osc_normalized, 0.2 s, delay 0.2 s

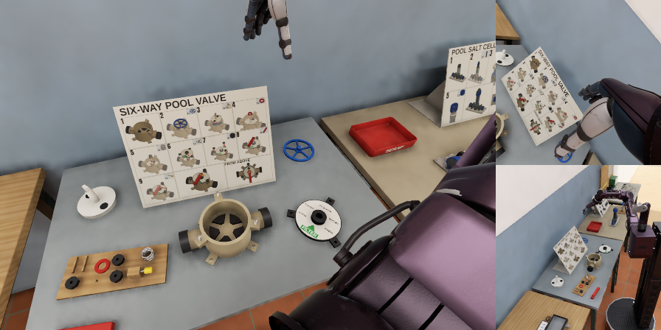R 433 -338 1287, 0 0 -100, 100 0 0, 81, tips 13 -10 103, 18 89 104, 3 90 105, -11 90 102, -24 88 86. Base. Camera 113 -53 1455, 53 -40 -75, -61 -79 0

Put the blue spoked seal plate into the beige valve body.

[0.005, -0.008, -0.004, 0.000, 0.000, 0.000, -1.00, 0.000, 0.000, 0.000, 0.000, 0.000, 0.000, 0.000, 0.000, 0.000, 0.000, 0.000, 0.000, 0.000, 0.000, 0.000, 0.072, -0.208, 0.000]
